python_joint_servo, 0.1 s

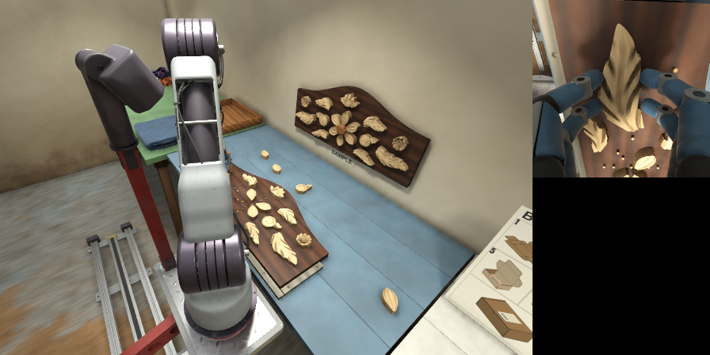R joints -64 32 105 -1 43 62, 538 487 67, 0 -1 -100, 100 5 0, 38, tips 19 -26 146, 18 28 146, -18 31 146, -18 -31 147. Torso joints 348. Base. Camera 203 -312 669, 47 64 -60, 81 -58 1
arm.servo_j([-1.124, 0.556, 1.841, -0.010, 0.749, 1.080])
arm.gripper.move(0.038)
arm.move_thumb(0.019, -0.026, 0.146)
arm.move_index(0.018, 0.028, 0.146)
arm.move_middle(-0.018, 0.031, 0.146)
arm.move_ring(-0.018, -0.031, 0.147)
torso.move(0.348)
base.move(0.000, 0.000, 0.000)

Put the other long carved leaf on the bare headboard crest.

arm.servo_j([-1.127, 0.575, 1.843, -0.005, 0.724, 1.079])
arm.gripper.move(0.023)
arm.move_thumb(0.019, -0.017, 0.144)
arm.move_index(0.018, 0.014, 0.143)
arm.move_middle(-0.018, 0.016, 0.143)
arm.move_ring(-0.018, -0.015, 0.143)
